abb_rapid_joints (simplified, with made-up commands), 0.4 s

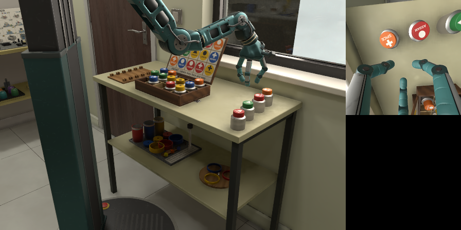R joints -27 30 77 -14 -69 -159, 557 218 87, -1 0 -100, -99 -12 1, 47, tips 0 -32 152, 28 16 153, -28 16 153. Torso joints 685. Base. Camera 233 -998 498, 1 91 -42, 100 -2 -1
MoveAbsJ [-27.1,29.5,77.0,-13.5,-69.4,-159.2], v10, fine, tool0;
g_MoveTo 47.1;
Set_thumb [0.0,-31.9,152.4];
Set_index [27.5,15.9,153.0];
Set_middle [-27.6,15.9,152.7];
Set_torso [685.5];
Set_base [0.0,0.0,0.0];

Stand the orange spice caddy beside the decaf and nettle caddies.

MoveAbsJ [-21.1,38.3,59.7,-10.6,-59.4,-163.5], v200, fine, tool0;
g_MoveTo 47.4;
Set_thumb [0.0,-32.4,152.4];
Set_index [27.1,16.2,153.0];
Set_middle [-27.6,16.0,152.7];
